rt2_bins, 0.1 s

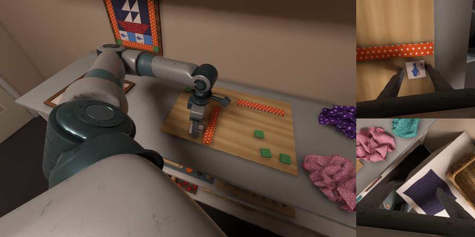R 452 -366 274, 0 0 -100, -32 -95 0, 128. L 414 335 27, 0 0 -100, -82 -57 0, 69. Base. Head 52 50. Camera 101 61 580, 39 51 -77, 79 -61 0

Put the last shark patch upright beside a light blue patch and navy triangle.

0 128 128 128 128 128 128 0 128 128 128 128 128 128 157 128 128 128 128 128
